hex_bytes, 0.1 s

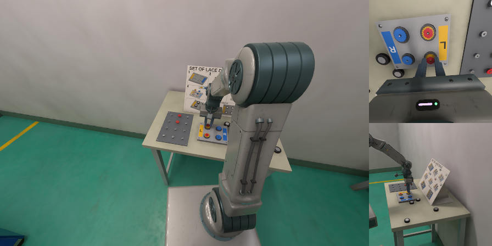R 140 539 479, 1 100 0, -98 1 19, 20. Base. Camera 582, 0 74 67, 100 0 0

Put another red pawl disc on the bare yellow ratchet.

80080081B800800800DF2800800800
